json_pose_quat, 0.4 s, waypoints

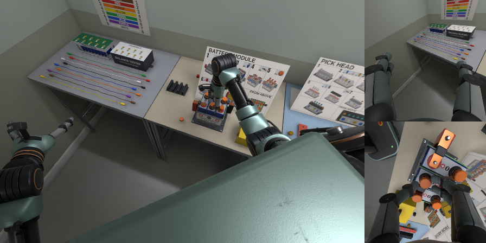R 505 -357 162, 0 0 -100, 96 -27 0, 24, tips 0 -21 146, 12 19 147, -12 20 146. L 530 282 349, 93 4 -37, -5 -97 -25, 126, tips 0 75 145, 12 -74 147, -12 -74 147. Base. Camera 116 -27 800, 47 -20 -86, -39 -92 0
{"right": {"position": [0.505, -0.357, 0.162], "rotation": [0.002, 0.796, 0.605, 0.000], "gripper": 0.024, "thumb": [0.000, -0.021, 0.146], "index": [0.012, 0.019, 0.147], "middle": [-0.012, 0.020, 0.146]}, "left": {"position": [0.530, 0.282, 0.349], "rotation": [0.090, -0.822, 0.094, -0.555], "gripper": 0.126, "thumb": [0.000, 0.075, 0.145], "index": [0.012, -0.074, 0.147], "middle": [-0.012, -0.074, 0.147]}, "base": [0.000, 0.000, 0.000]}

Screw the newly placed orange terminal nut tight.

{"right": {"position": [0.505, -0.357, 0.158], "rotation": [0.001, 0.703, 0.711, -0.001], "gripper": 0.014, "thumb": [0.000, -0.018, 0.145], "index": [0.012, 0.016, 0.147], "middle": [-0.012, 0.012, 0.147]}, "left": {"position": [0.530, 0.282, 0.348]}}
